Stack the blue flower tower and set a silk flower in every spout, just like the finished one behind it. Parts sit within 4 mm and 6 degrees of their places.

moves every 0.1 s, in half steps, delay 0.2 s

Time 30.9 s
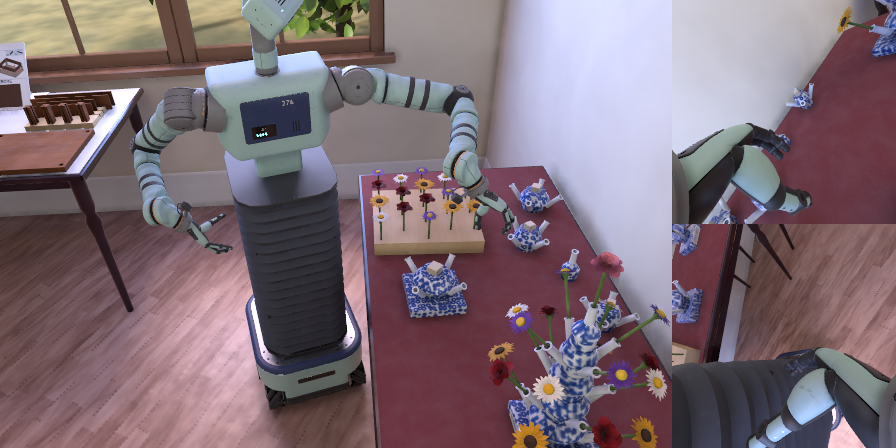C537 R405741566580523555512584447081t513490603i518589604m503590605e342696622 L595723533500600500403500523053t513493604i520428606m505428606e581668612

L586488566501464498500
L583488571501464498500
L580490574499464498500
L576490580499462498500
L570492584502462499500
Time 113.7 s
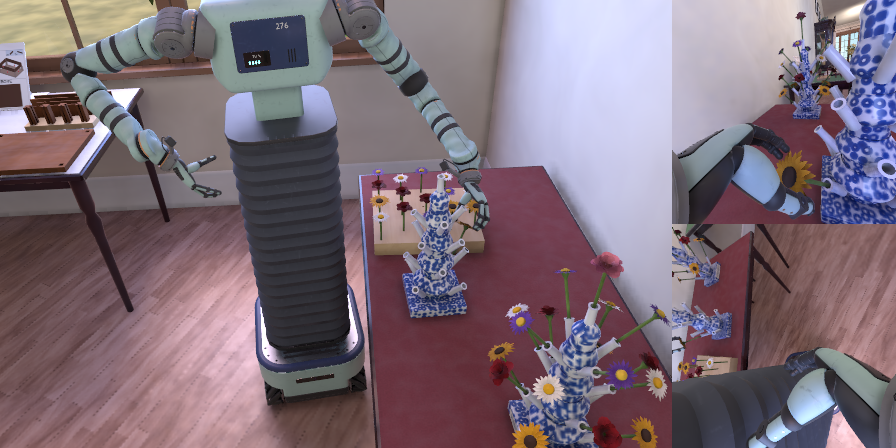C537 R405696571587523544506584446081t513490603i518589604m503590605e320625606 L579728545459578453435511575062t512500605i520426605m505426605e552663640

Lt501501500i500495500
hold
hold
L503490503
L510478509
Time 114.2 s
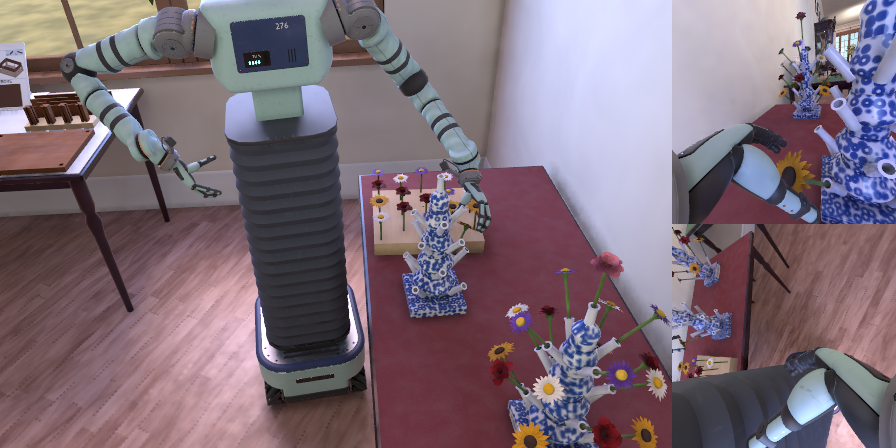C537 R405696571587523544506584446081t513490603i518589604m503590605e320625606 L579728545459578453435511575077t513505605i520416605m506416605e552663640

L515470515501502497500
L518466521502508495500
L515468524504518489500
L508472523506526484500
L501480526507530482500
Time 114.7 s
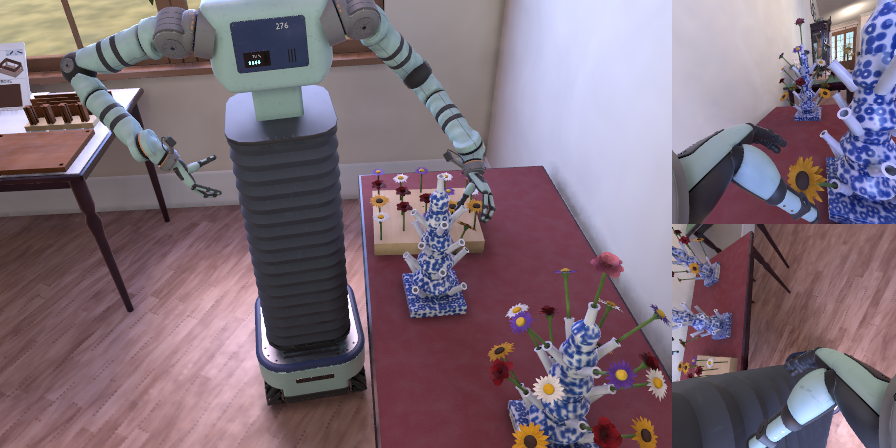C537 R405696572587523544506584446081t513490603i518589604m503590605e320625606 L583721550460581457441513579077t513505605i520416605m506416605e556658645

L496482526504532481500
L493484529504532481500
L491486530506530480500
L491488530506530480500
L491490528507532482500
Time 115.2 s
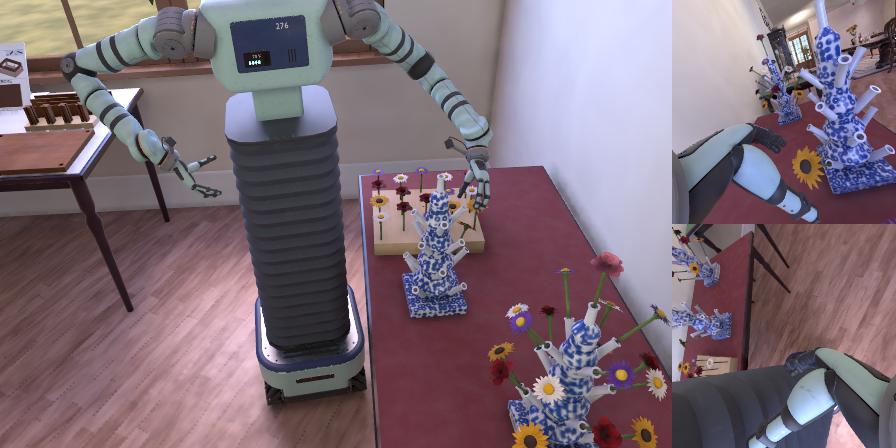C537 R405696571587523544506584446081t513490603i518589604m503590605e320625606 L582717559466590473469516594077t513505605i520416605m506416605e559653650

L489492529507532482500
L488490527506530480500
L489492529506530480500
L489494529507532482500
L487494530507532482500
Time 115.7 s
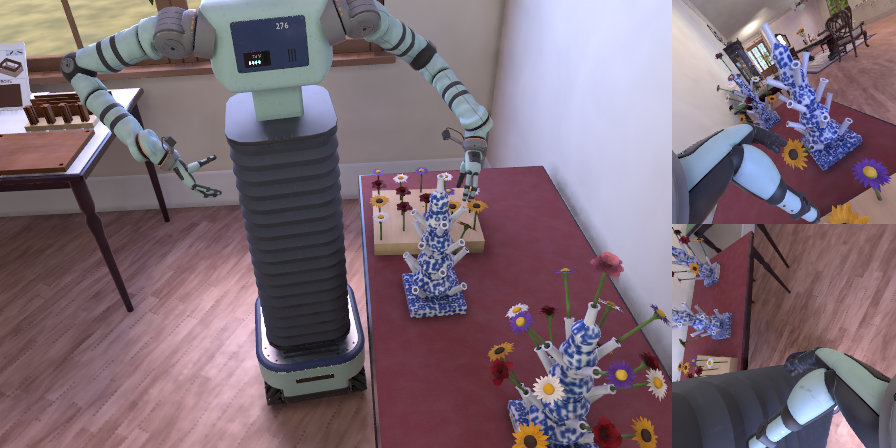C537 R405696572587523544505584446081t513490603i518589604m503590605e320625606 L579715567479597487500513599077t513505605i520416605m506416605e561647654

L487496530506530480500
L489502529506530480500
L488508527507532482500
L490516517506526484500
L494522507504516489500
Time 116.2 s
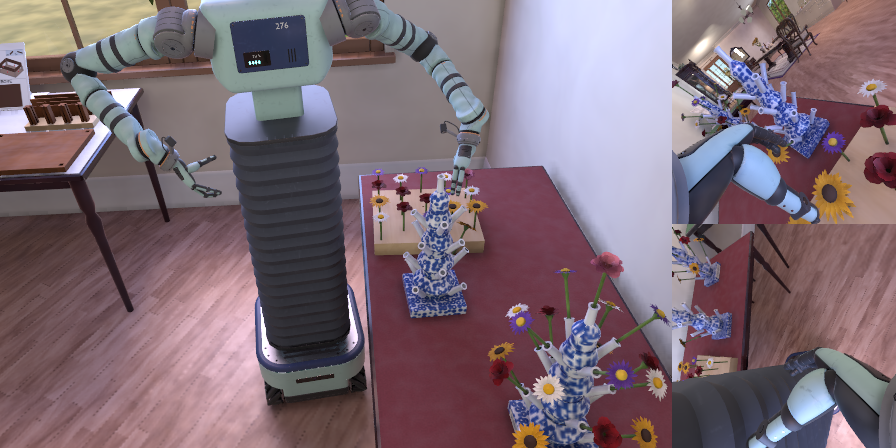C537 R405696572587523544506584446081t513490603i518589604m503590605e320625606 L576716576496600498532504595077t513505605i520416605m506416605e562642658

L498518501502508495500
L499508498
L502502499
hold
L499498498
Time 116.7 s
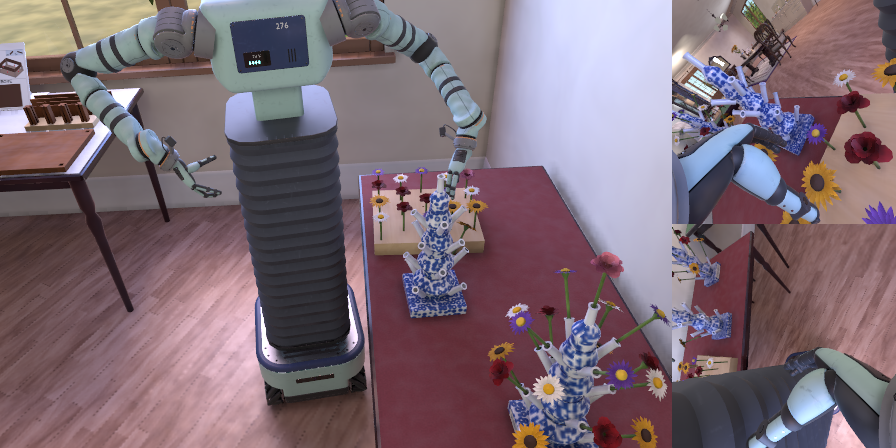C537 R405696571587523544505584446081t513490603i518589604m503590605e320625606 L576720577501600500539500592077t513505605i520416605m506416605e561644657

hold
Li500501500m500501500
L499514498t500496500i500505500m500505500
L499536498501500502500
L501548497i500505500m500505500
L501548497t500497499i500502500
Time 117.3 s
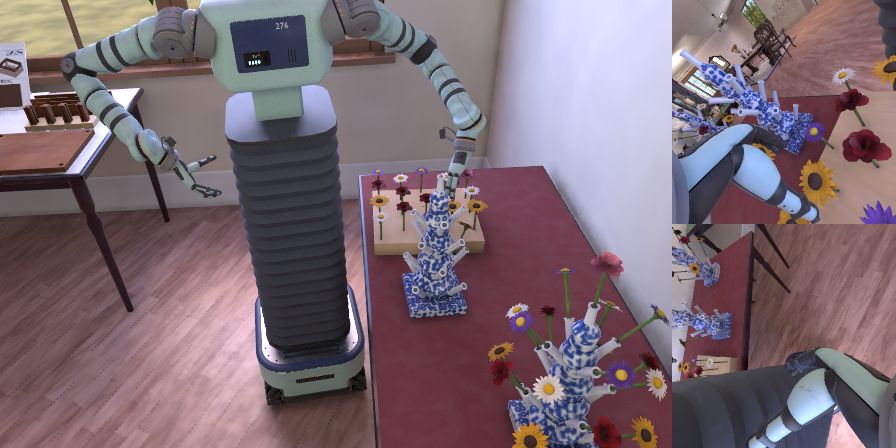C537 R405696572587523544506584446081t513490603i518589604m503590605e320625606 L576724577500600500539500592070t513502605i520420605m505419605e560647655

L501540497t500498500
L499530498t500501500
L499518498t500499500
L499510498
hold
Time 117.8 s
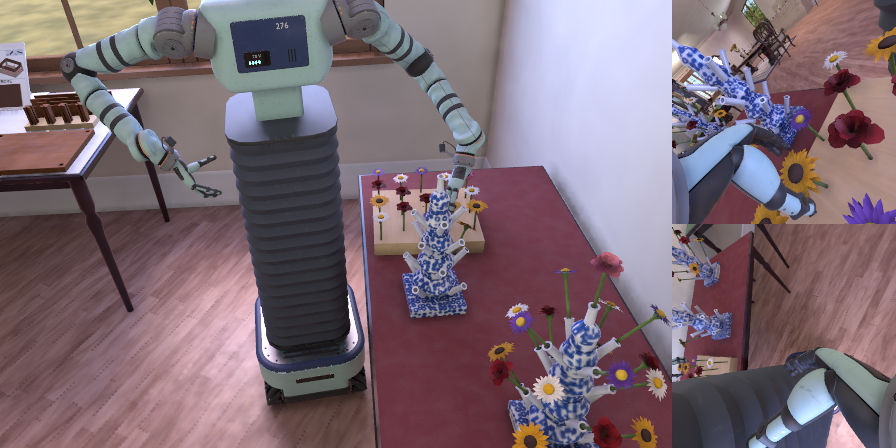C537 R405696571587523544505584446081t513490603i518589604m503590605e320625606 L576735577500600500539500592066t513501605i520422605m505422605e557653651

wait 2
Lt499497500i500504500m500504500
Lt499495500i500505500m500505500
Lm500505500
Lt500496500i500505500m500505500
Lt500496500i500505500m500505500
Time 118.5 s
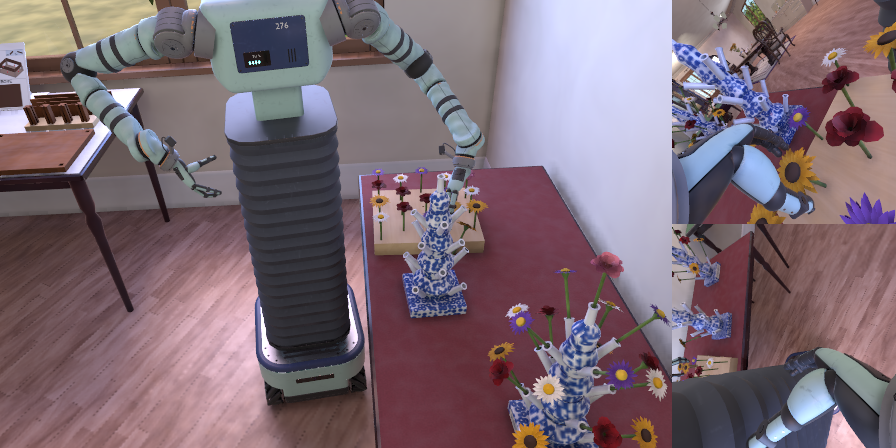C537 R405696572587523544505584446081t513490603i518589604m503590605e320625606 L576735577500600500539500592058t512496605i520426605m505425605e557654651

Lt500501500i500501500m500505500
Lt500498500m500501500
Lt501492500i500503500m500502500
Lt501485499i499506500m500504499
Lt501485499i499507500m500506499
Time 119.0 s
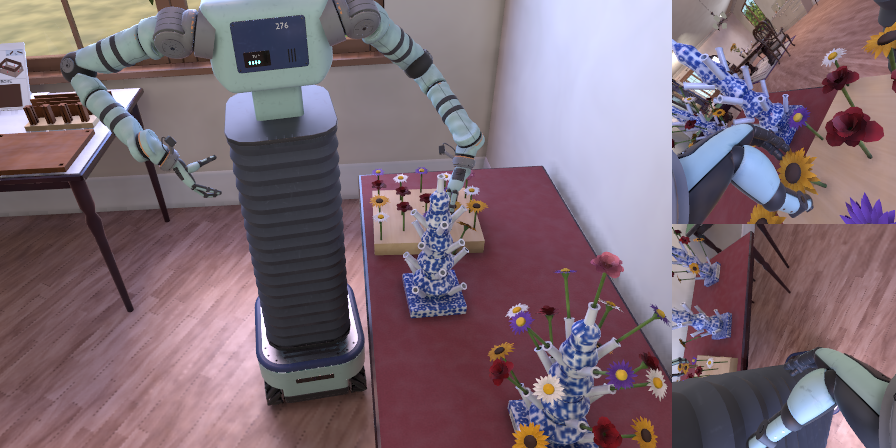C537 R405696572587523544506584446081t513490603i518589604m503590605e320625606 L576735577500600500539500592054t513495605i520428605m505429605e557654651

L499496498t501485499i499508500m500507499
L499490498m500508499
L502482499t500486499
L502474499
L499468498501500502500
L499466498
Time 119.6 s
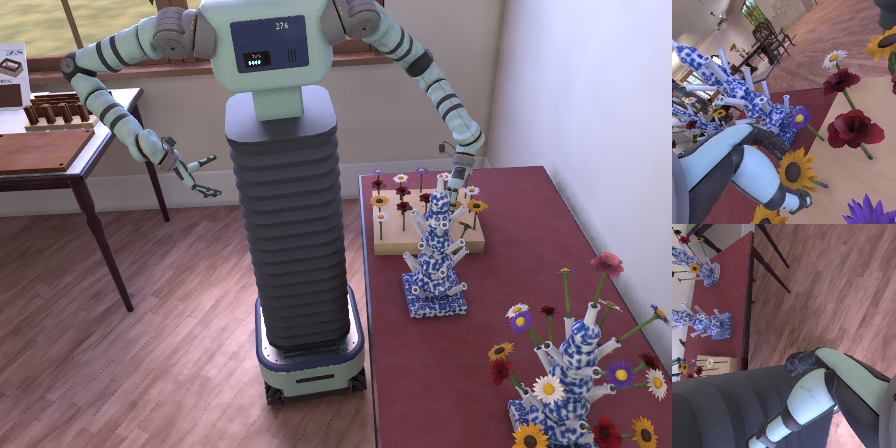C537 R405696571587523544505584446081t513490603i518589604m503590605e320625606 L576733577500600500539500592052t513493605i520429606m505429605e558652652

L499462498
L499452498
L500440500
L502434499
L499434498
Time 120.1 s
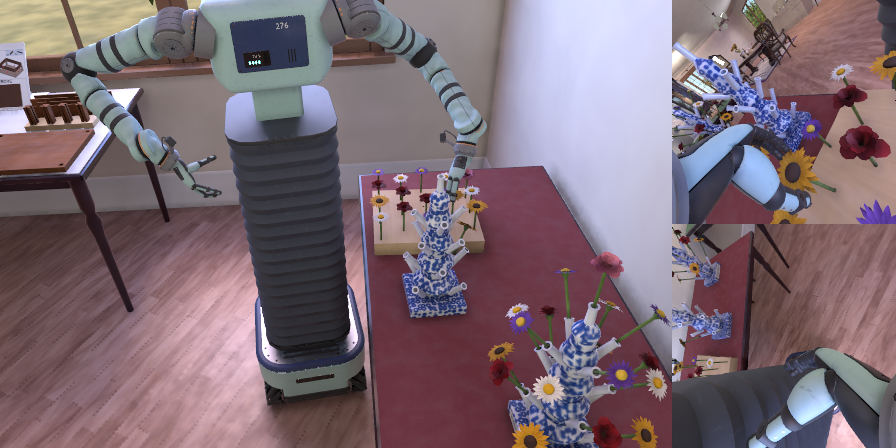C537 R405696572587523544506584446081t513490603i518589604m503590605e320625606 L576722577500600500539500592052t512493605i520429606m506429605e562643656

L499434498
L499434498
L499434498
L490436493498502496500
L460442485492510488500
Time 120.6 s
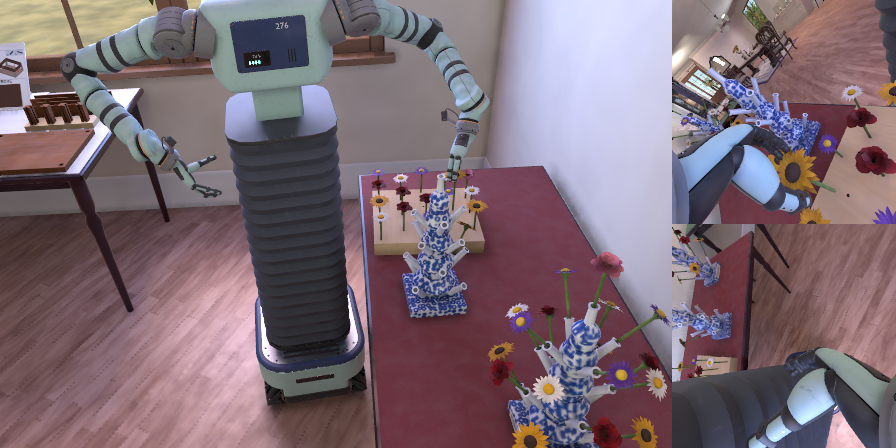C537 R405696572587523544506584446081t513490603i518589604m503590605e320625606 L576704577500600500539500592052t512493605i520429606m506429605e567631661

L427456478488518479500
L406484472487522475500e482524508
L398506467487522475500e468564501
L397518465485522476500
L399524466484520474500
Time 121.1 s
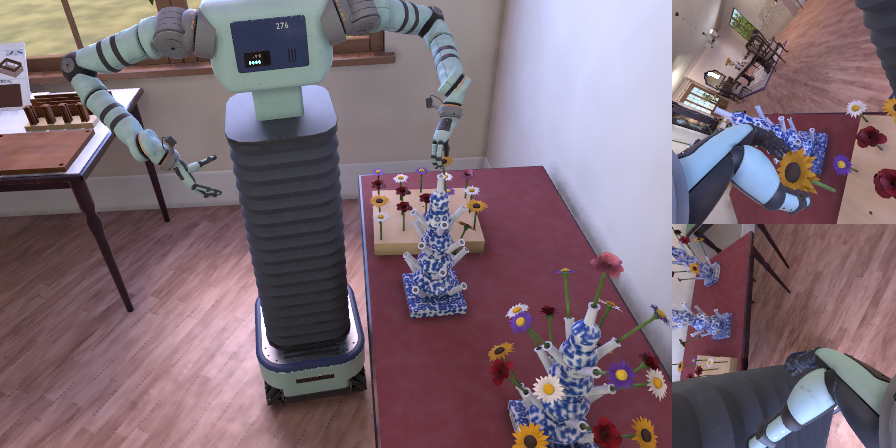C537 R405696572587523544505584446081t513490603i518589604m503590605e320625606 L563694573514599493549500587052t512493605i520429606m506429605e565629664

L399528466484520474500
L401532465487522475500e422590482
L403536464487522475500
L408540460486522473500
L419550455486522473500
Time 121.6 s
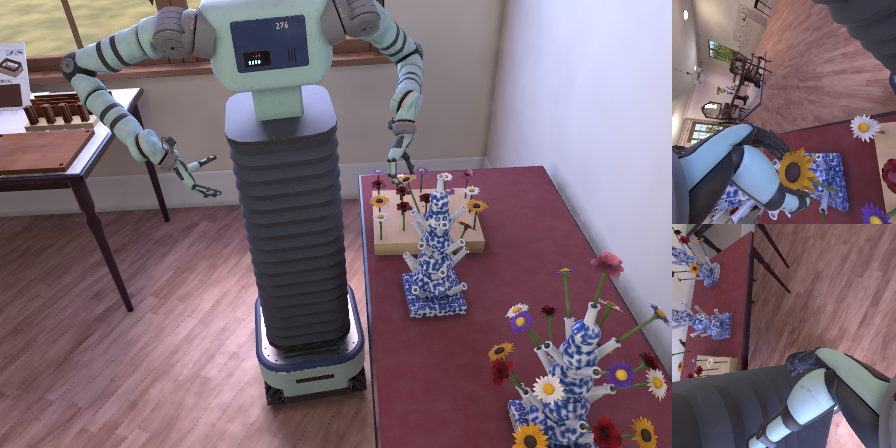C537 R405696572587523544505584446081t513490603i518589604m503590605e320625606 L533702561536589473566495575052t512493605i520429606m506429605e544657659

L437554456488518477500
L474550466492514486500
L505538476495508494500
L512522488
L509508496
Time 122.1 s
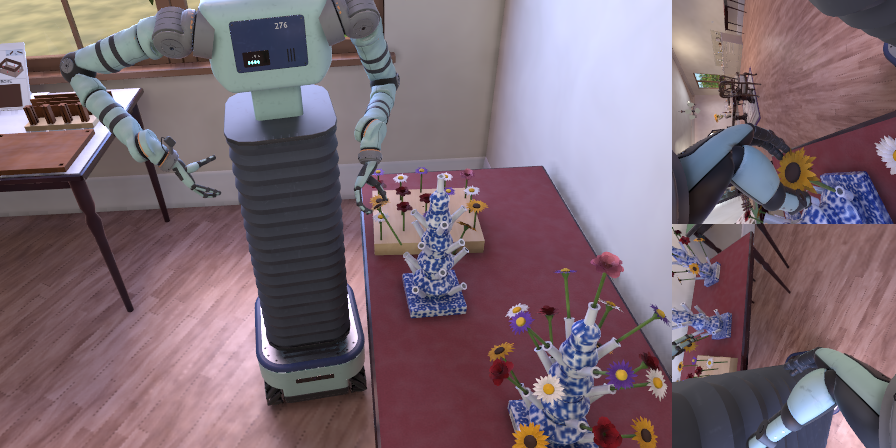C537 R405696571587522544506584446081t513490603i518589604m503590605e320625606 L517715550547577458576488564052t512493605i520429606m506429605e533668650

hold
L502498499
hold
hold
L503502497500502500500
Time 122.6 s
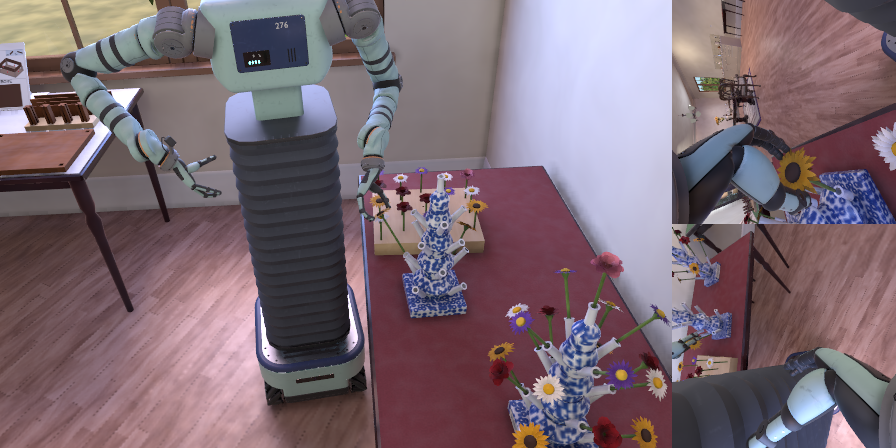C537 R405696572587523544506584446081t513490603i518589604m503590605e320625606 L519717549547577457576488564052t512493605i520429606m506429605e534668650

L507506495498502501500
L510512493498502501500
L513518490
L517524484
L520528480
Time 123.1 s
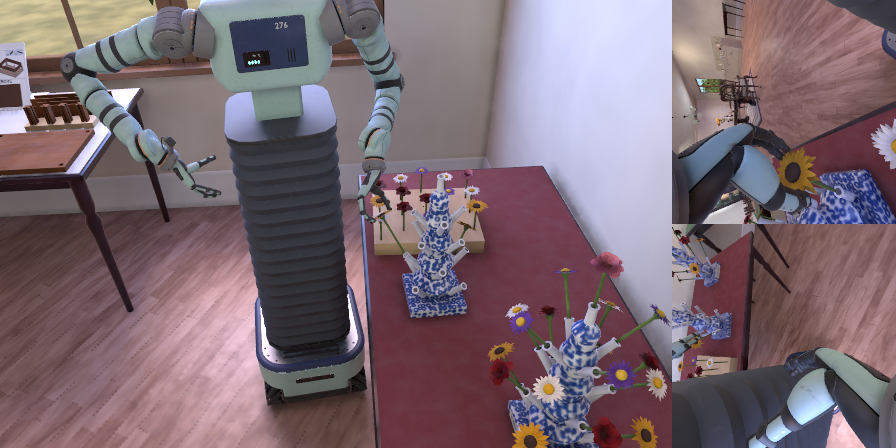C537 R405696571587523544506584446081t513490603i518589604m503590605e320625606 L520719548547577456577489563052t512493605i520429606m506429605e536668648

L518528481
L517524484
L512516488
L508510492
L505506496
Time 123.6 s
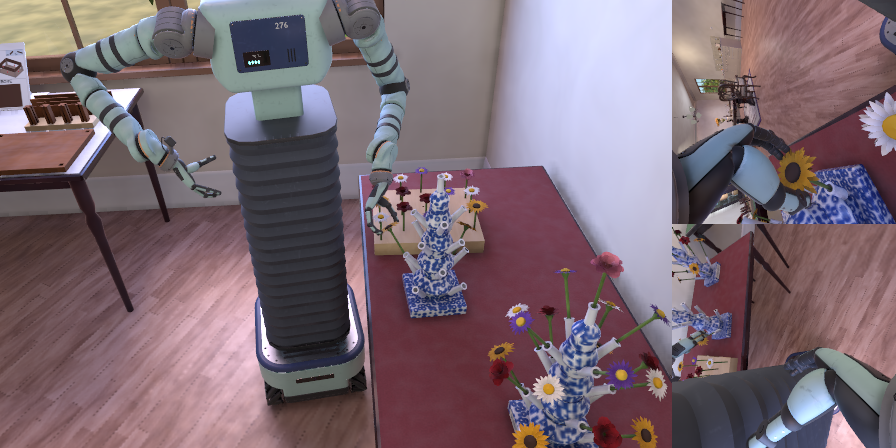C537 R405696571587523544506584446081t513490603i518589604m503590605e320625606 L525727543547577456577489563052t512493605i520429606m506429605e539669643

hold
hold
L502498499498498501500t500489499i500506499m499505499
L502498499496496502500t500496500i500502500m500502500
Lt500501500i500499500m500499500
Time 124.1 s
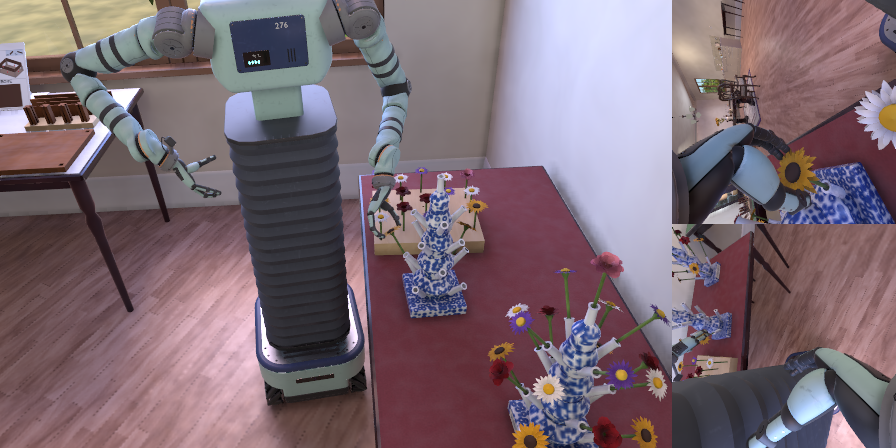C537 R405696571587523544506584446081t513490603i518589604m503590605e320625606 L525728542547576456577490563052t512493604i520429606m505429605e539669642

Lt500501500i500498500
Lt500502500i500498500m500498500
Lt500502500i500497500m500497500
Lt500505500i500494500m500493500
Lt500510500i500489500m500489500
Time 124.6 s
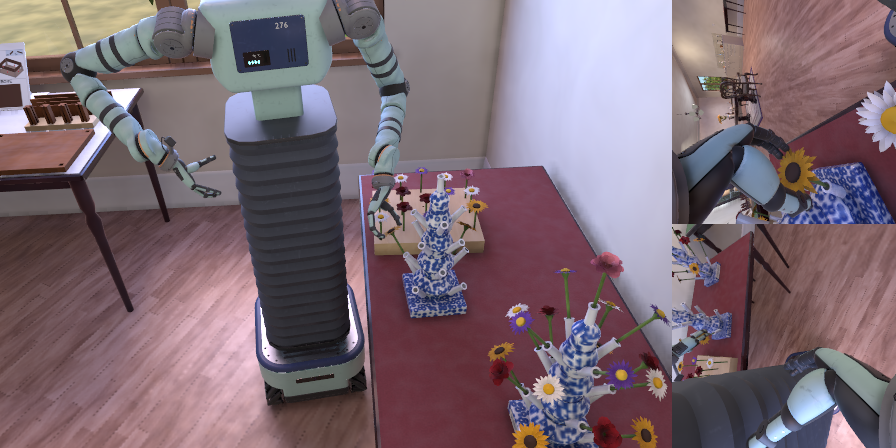C537 R405696571587523544506584446081t513490603i518589604m503590605e320625606 L525728542547576455576491564057t512496604i520426605m505427605e538669643

Li500492500
Li500495500
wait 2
L500496500t501500500
L493488505
L488478512501498502500
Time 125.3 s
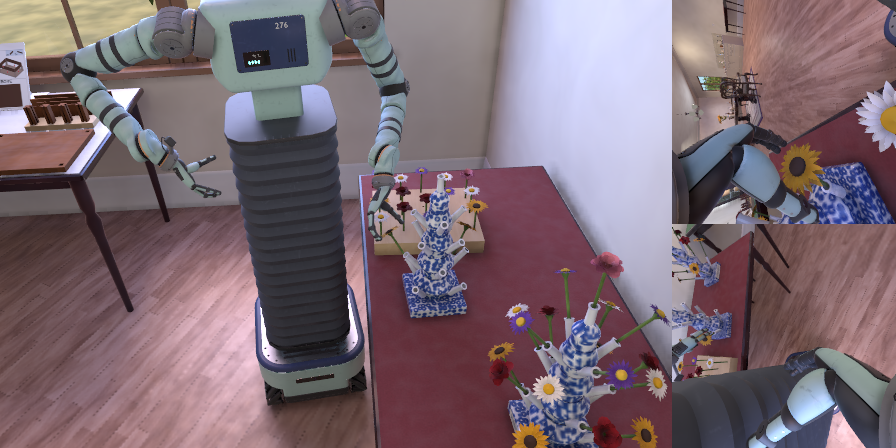C537 R405696571587523544506584446081t513490603i518589604m503590605e320625606 L525728542547576455576491564077t512506604i520416606m505416605e538669643

L484468518502496504500
L484462523501490508500
L492466527504482514500
L503472531504474518500
L515480533504470520500e459492540
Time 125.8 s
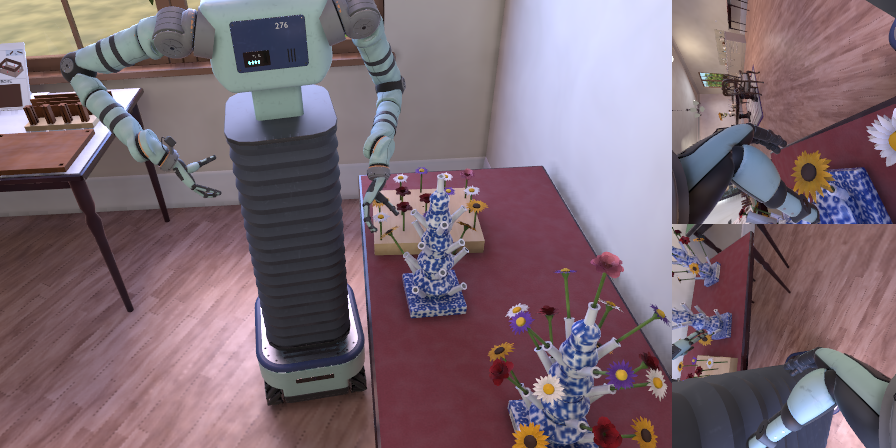C537 R405696571587523544506584446081t513490603i518589604m503590605e320625606 L522721547546579459573493568077t513506604i520416606m505416605e533668650

L522484534507470521500e465490535
L524488533507470521500
L525490532505470522500
L528492534505470522500
L530492533507470521500
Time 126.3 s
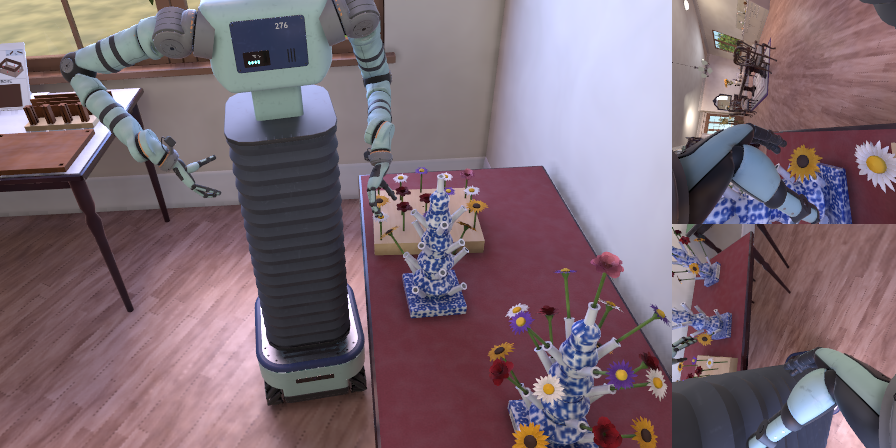C537 R405696572587523544506584446081t513490603i518589604m503590605e320625606 L525717558538589475552502586077t513506604i520416606m505416605e525665659

L530494533506472519500
L530496533506472519500
L532498532507470521500
L532498532505470522500
L532500532505470522500
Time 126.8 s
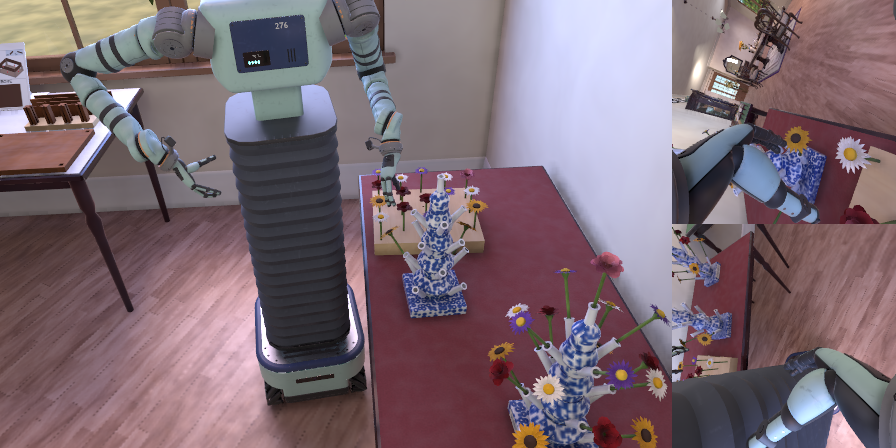C537 R405696572587523544506584446081t513490603i518589604m503590605e320625606 L533716568524596489525505597077t513506604i520416606m505416605e521660666

L532504532507470521500
L530510528506470519500
L527518525506472519500
L516524517505480515500
L507526506504488509500e486508493
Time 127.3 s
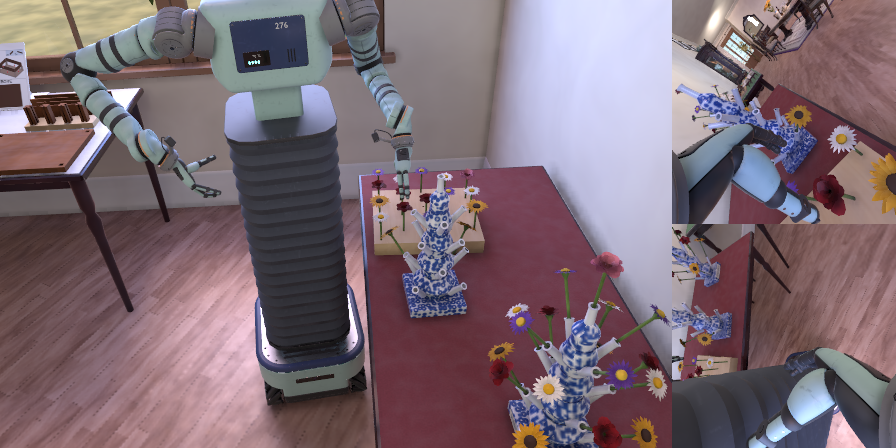C537 R405696572587523544506584446081t513490603i518589604m503590605e320625606 L540718577506600498496503600077t513506604i520416606m505416605e520657669

L504518498502494504500
L502508499
L502502499
hold
hold
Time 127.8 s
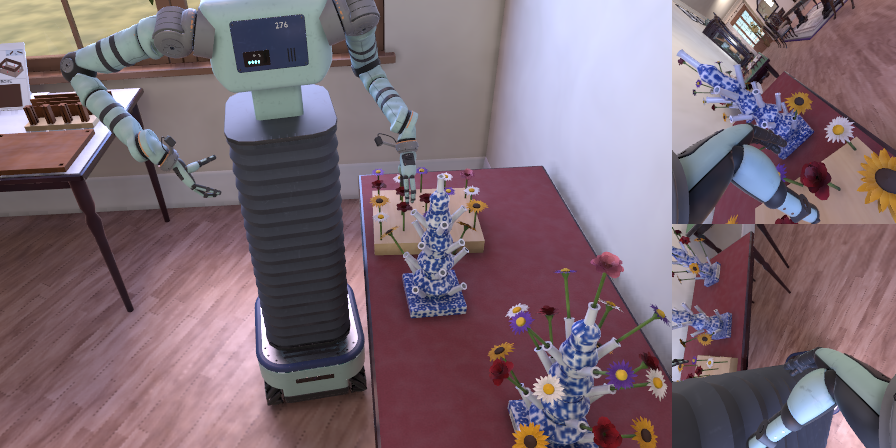C537 R405696572587523544506584446081t513490603i518589604m503590605e320625606 L541723579499600500487500599077t513506604i520416606m505416605e518658668

L501532497t500497500i500502500m500502500
L501566497502500499500t500491500i500508500m500508500
L502578495t500488500i500511500m500512500
L503574497t500490500i500510500m500511500
L502560499t500497500i500499500m500501500
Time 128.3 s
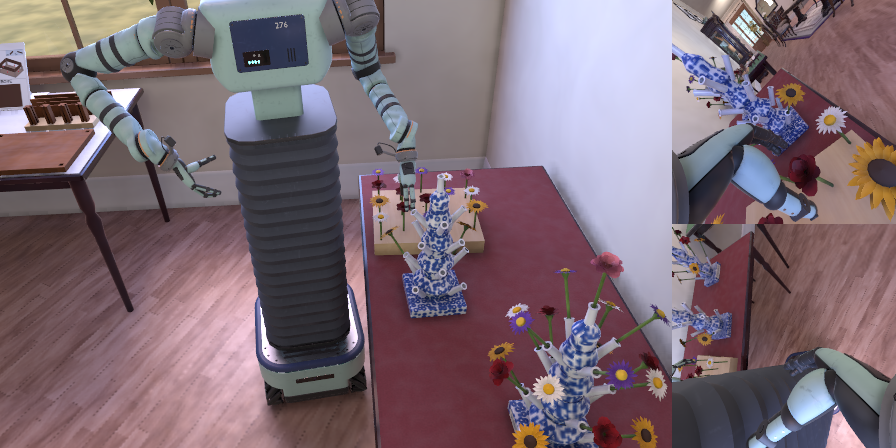C537 R405696572587523544506584446081t513490603i518589604m503590605e320625606 L541732579500600500487500599067t513500605i520421606m505420605e518660666

L502542499t500492500i500503500m500504500
L499524498t500498500m500502500
L499512498t500495500i500502500
Lt500501500
L502500499i500501500
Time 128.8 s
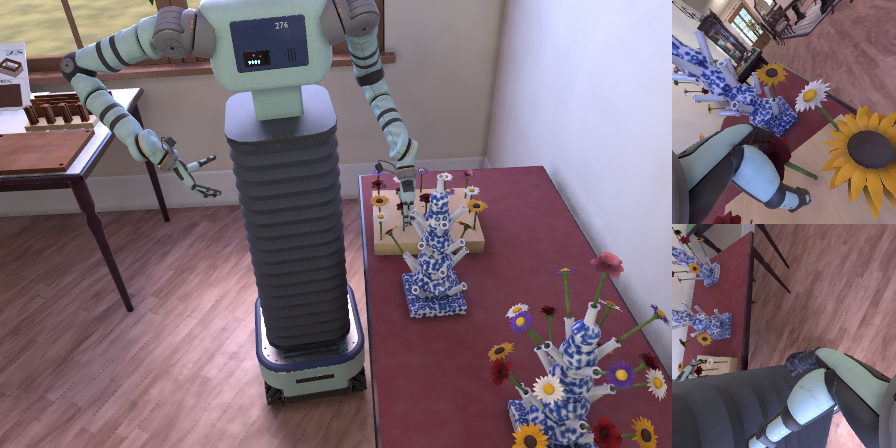C537 R405696572587523544506584446081t513490603i518589604m503590605e320625606 L541745579500600500488500599050t513491605i520428606m505429606e520664661

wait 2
Lt500498500m500503500
Lt500496500i500503500m500505500
Lm500505500
Lt500496500i500503500m500505500
Lt500496500i500504500m500506500
Lt500496500i500505500m500506500
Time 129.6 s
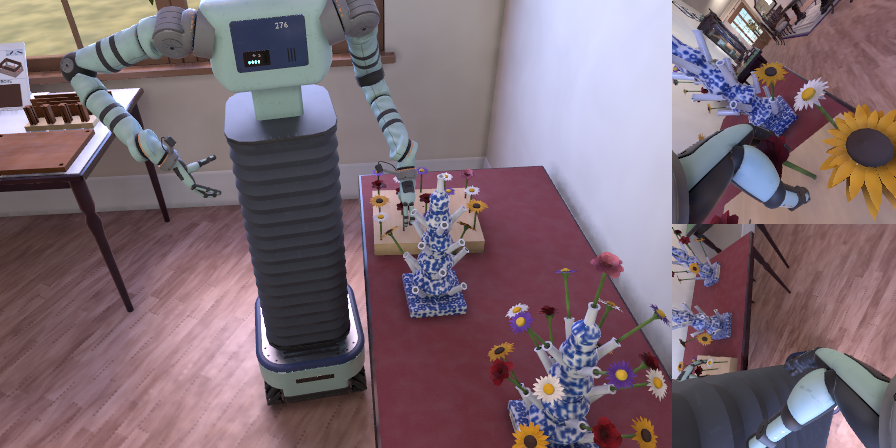C537 R405696572587523544506584446081t513490603i518589604m503590605e320625606 L541746579500600500488500599043t513488605i520431606m505434606e521664661

Lt500496500i500506500m500506500
Lt499496500i500506500m500506500
Lt499496500i500507500m500506500
Lt500495500i500507500m500506500
Lt500495500i500507500m500506500
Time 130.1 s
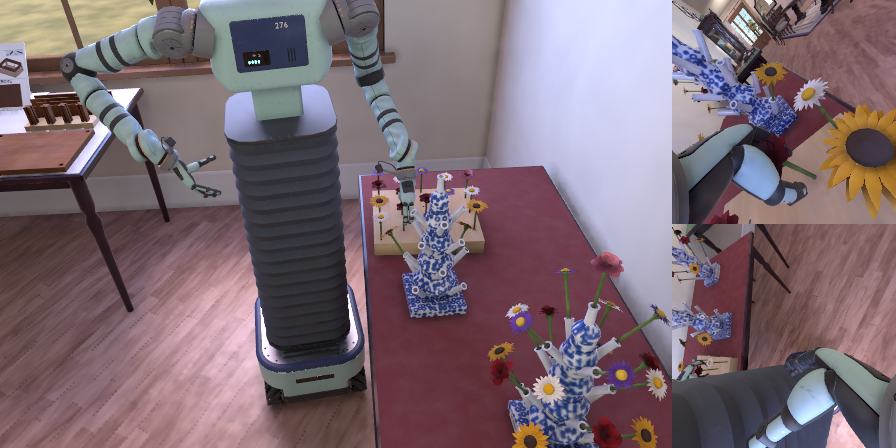C537 R405696572587523544506584446081t513490603i518589604m503590605e320625606 L541746579500600500488500599030t513483605i520439606m505442606e521664661

Lt500495500i500507500m500506500
Lt500495500i500507500m500506500
Lt500495500i500507500m500506500
Lt500500499i500502499m500506499
Lm500506499
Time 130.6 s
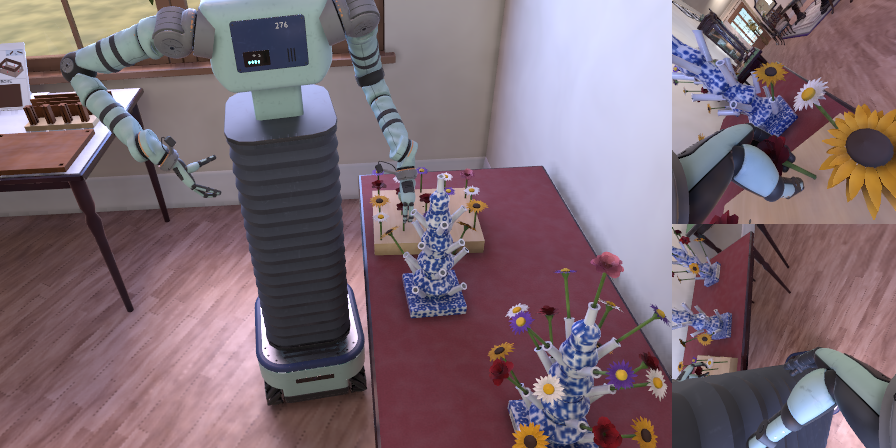C537 R405696572587523544506584446081t513490603i518589604m503590605e320625606 L541746579500600500488500599015t513477605i520448606m505451606e521664661

Lt501494499i499504499m500501499
Lt501491498i499505499m500501499
hold
hold
Lt500497499
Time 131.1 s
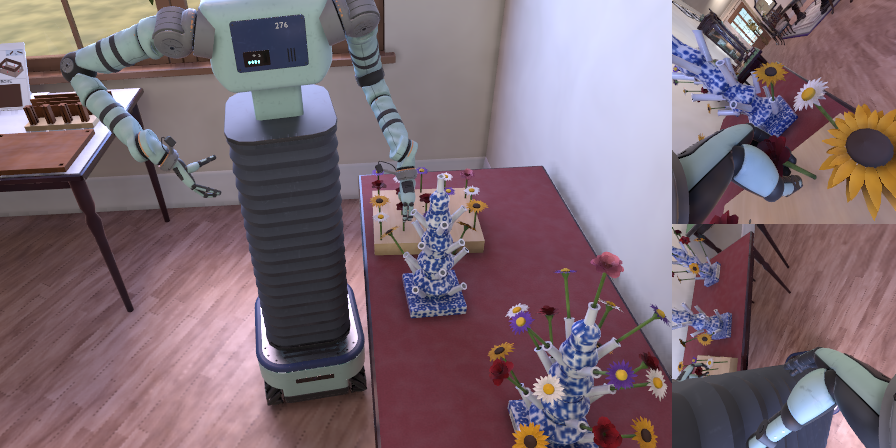C537 R405696572587523544506584446081t513490603i518589604m503590605e320625606 L541746579500600500488500599007t513473604i520452605m505456604e521664661

L499490498t500498500
L500482500
L502474499
L501468497
L501466497
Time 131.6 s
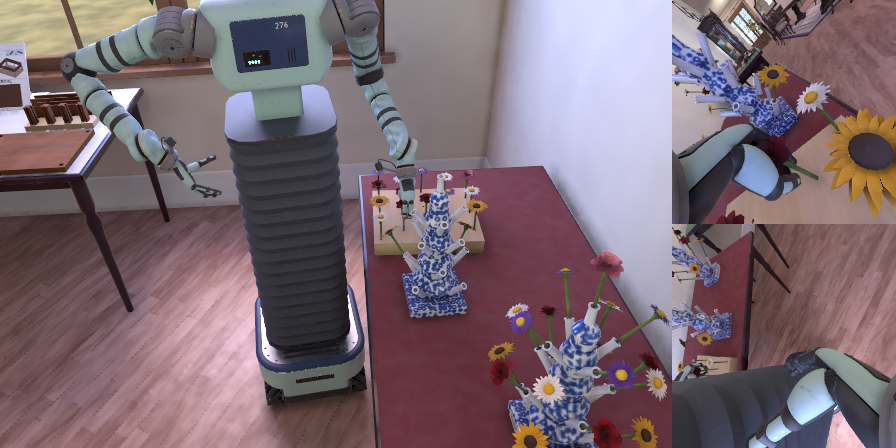C537 R405696572587523544506584446081t513490603i518589604m503590605e320625606 L541743579500600500488500599006t513472603i520452605m505456604e520664662

L502464499e490494511
L502452499
L502434495501498502500
L513416485502492510500
L526404475504488518500
